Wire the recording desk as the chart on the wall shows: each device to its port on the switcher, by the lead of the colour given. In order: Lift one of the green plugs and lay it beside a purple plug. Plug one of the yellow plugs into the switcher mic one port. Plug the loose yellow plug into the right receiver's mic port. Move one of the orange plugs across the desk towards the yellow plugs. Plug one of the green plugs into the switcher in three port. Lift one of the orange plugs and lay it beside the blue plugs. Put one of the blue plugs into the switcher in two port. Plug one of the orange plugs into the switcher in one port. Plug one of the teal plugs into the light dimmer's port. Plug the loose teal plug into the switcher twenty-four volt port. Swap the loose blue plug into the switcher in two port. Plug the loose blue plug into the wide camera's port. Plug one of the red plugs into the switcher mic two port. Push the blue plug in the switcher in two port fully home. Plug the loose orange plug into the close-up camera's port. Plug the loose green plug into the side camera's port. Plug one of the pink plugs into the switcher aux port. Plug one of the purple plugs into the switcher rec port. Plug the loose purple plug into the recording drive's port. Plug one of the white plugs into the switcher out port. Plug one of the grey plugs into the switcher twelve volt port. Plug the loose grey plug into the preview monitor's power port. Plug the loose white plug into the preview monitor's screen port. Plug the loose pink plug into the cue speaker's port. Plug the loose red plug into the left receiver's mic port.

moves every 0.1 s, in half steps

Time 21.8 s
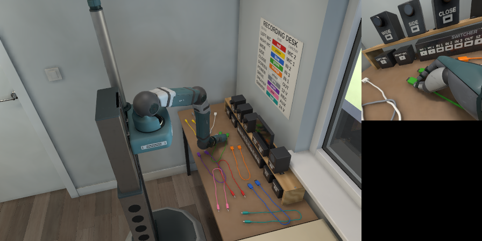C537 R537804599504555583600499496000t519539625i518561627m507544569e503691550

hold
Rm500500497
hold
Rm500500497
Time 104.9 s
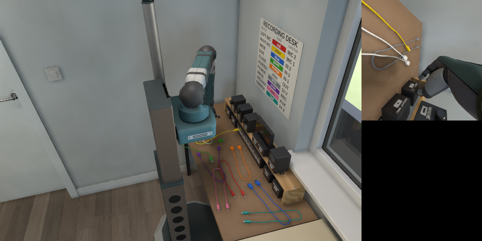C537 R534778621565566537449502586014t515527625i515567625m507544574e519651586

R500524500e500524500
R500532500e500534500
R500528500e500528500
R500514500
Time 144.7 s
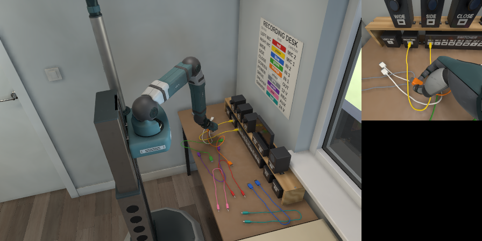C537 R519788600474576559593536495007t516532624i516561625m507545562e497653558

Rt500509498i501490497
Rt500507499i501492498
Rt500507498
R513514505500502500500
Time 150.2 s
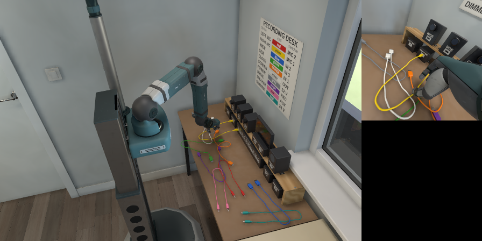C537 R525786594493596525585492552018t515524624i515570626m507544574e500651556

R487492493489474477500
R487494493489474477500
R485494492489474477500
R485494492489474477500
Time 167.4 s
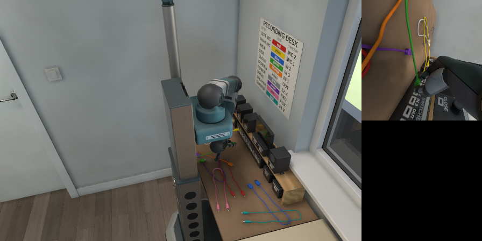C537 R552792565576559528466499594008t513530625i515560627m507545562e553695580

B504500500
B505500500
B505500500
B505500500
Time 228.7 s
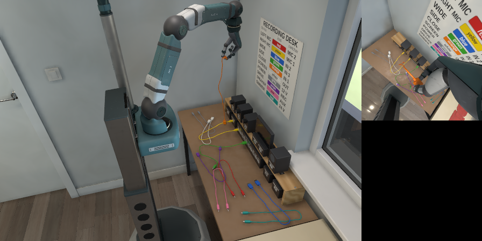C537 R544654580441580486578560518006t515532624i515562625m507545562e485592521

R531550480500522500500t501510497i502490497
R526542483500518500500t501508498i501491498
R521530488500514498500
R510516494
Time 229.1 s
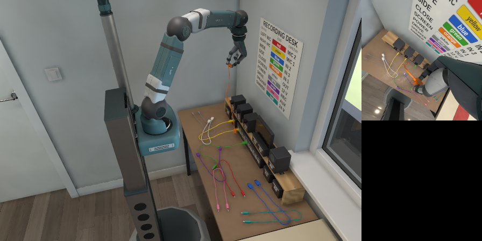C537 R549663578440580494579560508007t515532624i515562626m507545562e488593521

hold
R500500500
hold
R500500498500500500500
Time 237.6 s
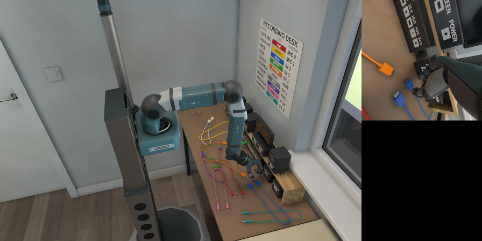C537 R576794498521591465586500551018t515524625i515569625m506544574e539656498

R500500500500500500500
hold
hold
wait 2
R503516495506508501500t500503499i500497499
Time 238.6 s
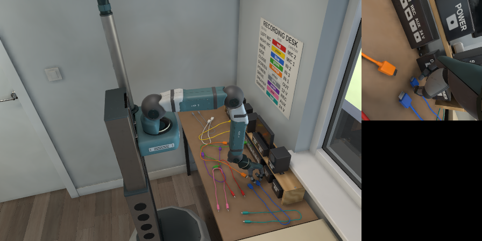C537 R577801496515594469590500544009t516530623i516564624m506543573e539662497

R500518498t499496501i499504501m500500501
Ri499507502m500500502
R498510500500500500500t500496501i499504501m500500503
Rt501506499i501495499m500500499
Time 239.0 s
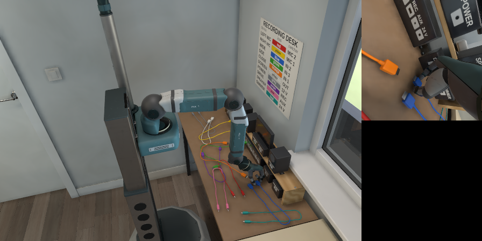C537 R578803496515594469590500543012t515528624i515566625m506544574e539664496

Rt501508499i501493499m500500497
Rt501508498i501493498
Rt501507498i501492498m500500497
Rt501509498i501491498m500500497
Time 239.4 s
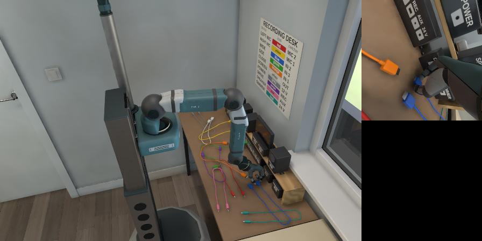C537 R577803496515594469590500543007t515532623i516563624m507544570e539664496

Rt500505499i500495499m500500497
Rm500500497
Rm500500497
Rm500500497
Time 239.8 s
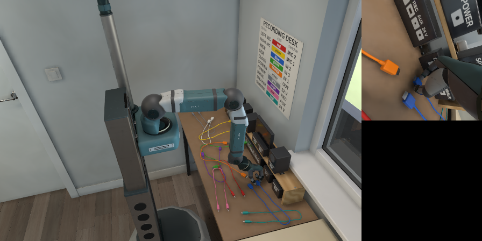C537 R577803496515594469590500543007t515532624i515563625m507544566e539664496

Rt501506499i501494499m500500497
R500498498
R497478493500502500500
R495456485500504500500t501507498m500501499
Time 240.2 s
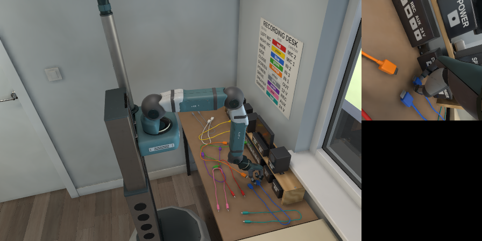C537 R577800495514594469591500542007t515532624i515563625m507544564e539663496

R500442465500508500500t501508498i501493498
R504438444500512500500i501492498
R505438431500516500500
R506438430500516500500
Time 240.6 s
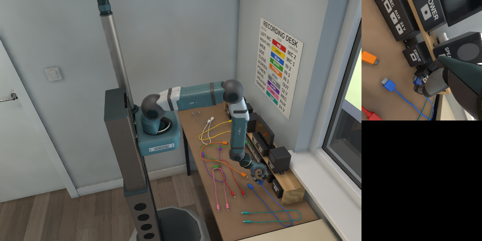C537 R577787484512594468594500534007t515532624i515563625m507545563e538650489

R506440430500516500500
R506440430500516500500
R506440428500516502500t500507498
R506438428500514502500
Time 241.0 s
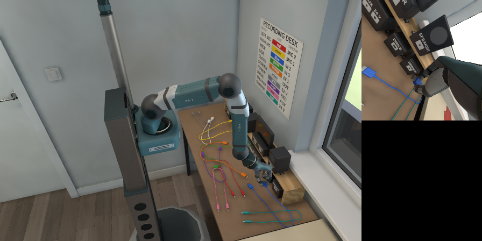C537 R579774469508594467597500523007t515532624i515562625m507545563e533638481

R506438428500514500500
R506438428500516500500
R506434430502518500500
R507428432506520501500t501508498
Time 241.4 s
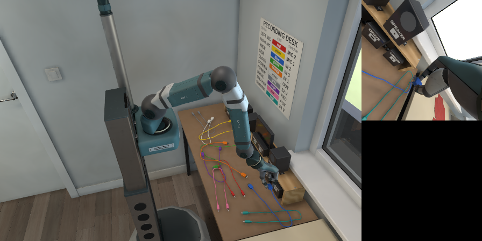C537 R580761455504595468599500511007t515532624i515562625m507545563e527627474

R506424438510524502500t501507498
R504420444516528502500t501508498
R504422454518532502500t501507498
R504426462520532500500t501508498
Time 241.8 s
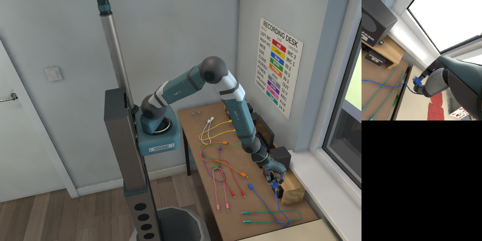C537 R581744445497598479599501490007t515532624i515562625m507545563e517615470

R502432472520530500500t501507498
R501436478520530502500
R502440482522530503500
R501442486522532501500
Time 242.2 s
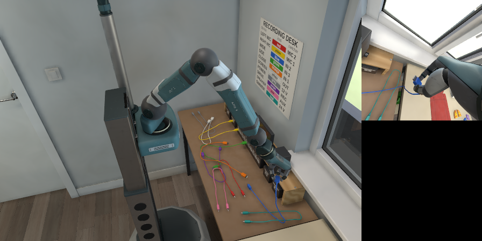C537 R581731442493600496595505468007t515532624i515562625m507545563e510607471

R501442488520532500500
R500444490520530502500
R500444490520530502500
R500446492520532502500
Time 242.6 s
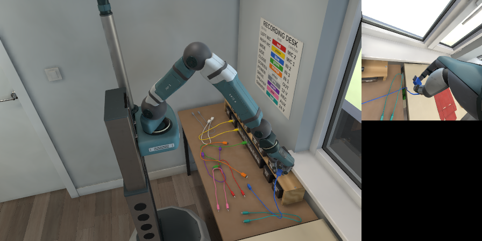C537 R581719441493599512585512448007t515532624i515562625m507545563e504601472

R500444492520532502500
R500444492518532502500
R500446492518532502500
R500446492518532502500
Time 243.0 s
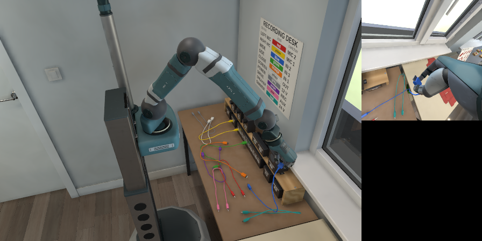C537 R581708440497596527570521432007t515532624i515562625m507545563e499597473

R500444492518534502500
R500442492518534504500
R500446492518532504500
R500446492516532504500
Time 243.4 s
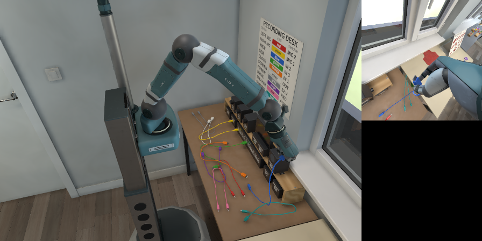C537 R582696439503592539551532420007t515532624i515562625m507545563e495594474

R499444494516534504500
R497442493516534504500
R497444493514534503500
R499446494513534505500
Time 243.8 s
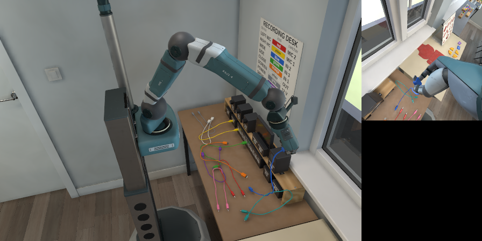C537 R581684438512588547529542414007t515532624i515562625m507545563e491592475

R499444494515534505500
R499442494513534505500
R499442496513534505500
R499444496513534505500
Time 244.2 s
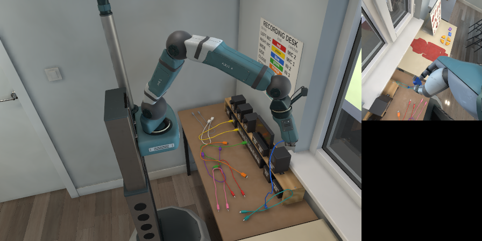C537 R582671437522583551505551414007t515532624i515562625m507545563e490591476

R499444496511534507500
R499442496511536507500
R499442496511536507500t501508498i501492497
R499442496511536507500t501510498i501490497
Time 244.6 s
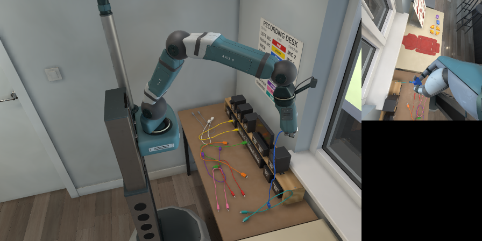C537 R582659436532580550481558421007t515532624i515562625m507545563e489591476

R500442498510534508500t502512497i502488496
R500442498508534508500t502514496i502487496
R500442498508536508500t502516495i503485495
R500440498508536508500t502517494i503483494
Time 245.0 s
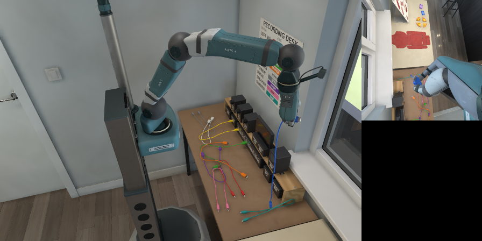C537 R582646435540579546458561433006t515532624i516562625m507545563e491592475

R500440498506534508500t502515495i502485495
R501444496506532508500t502517494i502483494
R500454498505528507500
R500466498505520507500
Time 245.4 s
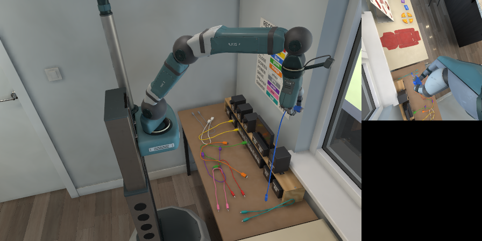C537 R582635434546580540441561446006t515533624i515562625m507545563e495595473

R500482500503510505500
Rt502511497i502488496
R500500500500500500500t501506498i501493498m500500499
hold
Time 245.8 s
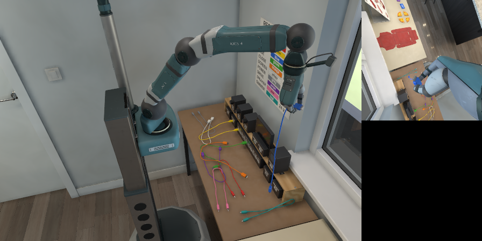C537 R582634434546580539439560449007t515532624i515562625m507545563e497596472

hold
R500500500
hold
hold
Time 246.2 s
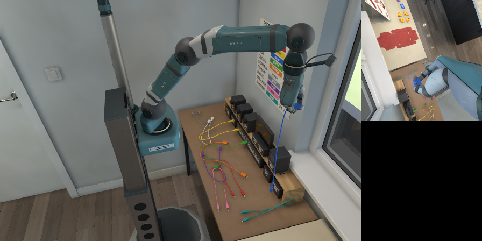C537 R582634434546580539439560449007t515532624i515562625m507545562e497596472

hold
hold
hold
hold
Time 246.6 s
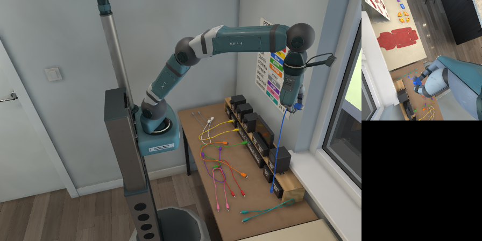C537 R582634434546580539439560448007t515532624i515562625m507545562e497596472

hold
hold
hold
hold
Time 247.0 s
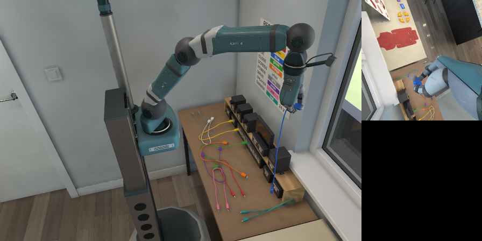C537 R582634434546580539439560448007t515532624i515562625m507545562e497596472

hold
hold
hold
hold
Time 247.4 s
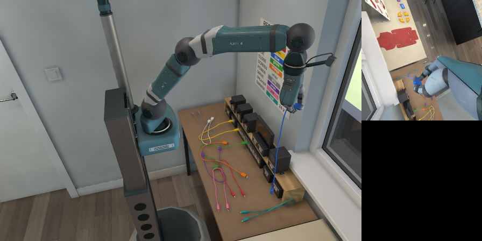C537 R582634434546580539439560448007t515532624i515562625m507545562e497596472

hold
hold
hold
hold
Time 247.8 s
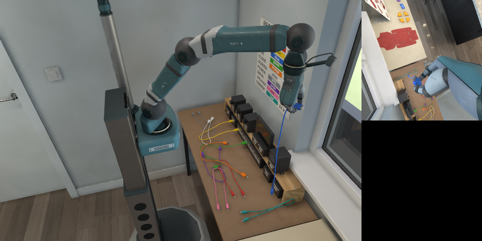C537 R582634434546580539439560448007t515532624i515562625m507545562e497596472

hold
hold
hold
hold
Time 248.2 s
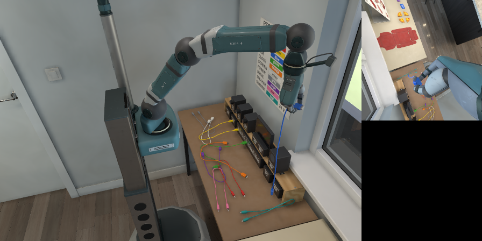C537 R582634434546580539439560448007t515532624i515562625m507545562e497596472

hold
hold
hold
hold
hold
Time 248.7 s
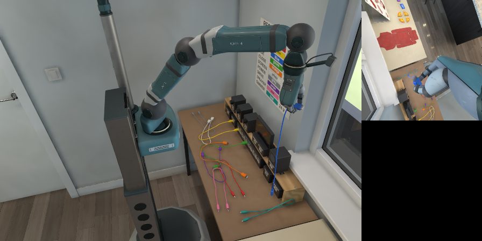C537 R582634434546580539439560448007t515532624i515562625m507545562e497596472

hold
hold
hold
hold
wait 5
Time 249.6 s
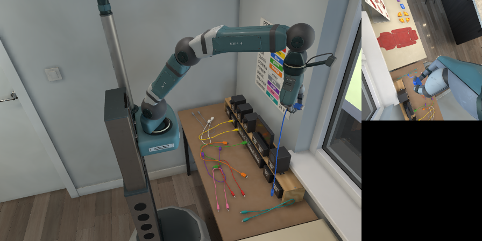C537 R582634434546580539439560448007t515532624i515562625m507545562e497596472

hold
hold
hold
hold
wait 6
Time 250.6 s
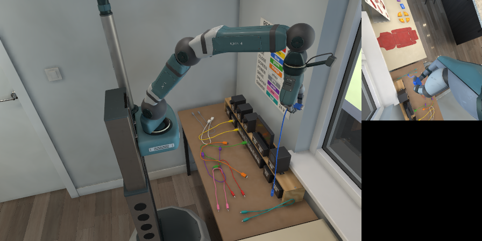C537 R582634434546580539439560448007t515532624i515562625m507545562e497596472

R494504527499494496500
R485506556496488491500
R478508581494482488500t501509498i501492498
R475510593493478486500t502511497i502490497
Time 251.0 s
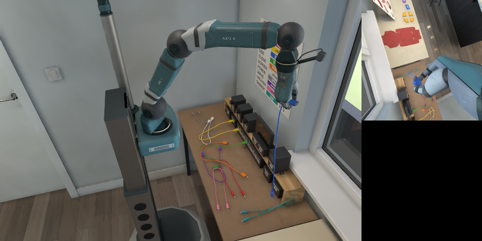C537 R580635444547579540446562442007t515532624i515562625m507545562e488590479

R476512597493476486500t502512497i502488497
R476512597495476487500t502514496i502486495
R476512599495474487500t502515496i502485495
R476512599495472487500t502517495i503483494
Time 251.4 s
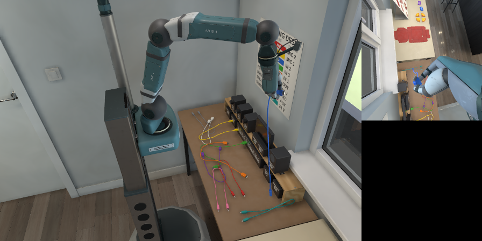C537 R575638465547576545465563431006t515532624i515562625m507545562e472583489

R476512597495472487500
R478512598495472487500t502517494
R478512600497472487500
R477512601497470485500
